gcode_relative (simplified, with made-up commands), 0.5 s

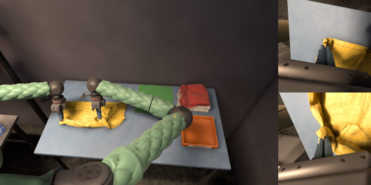R 586 -217 86, -42 3 -91, 90 -13 -42, 3. L 632 24 51, -40 10 -91, 89 -20 -41, 3. Base. Camera -86 -366 1097, 63 -9 -77, -15 -99 -1

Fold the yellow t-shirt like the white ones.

T1 G91 G1 X39.5 Y-6.2 Z-23.0 A8.9 B8.4 C13.0 S5.1
T2 G91 G1 X21.3 Y-3.4 Z-11.8 A2.4 B9.7 C0.2 S5.9
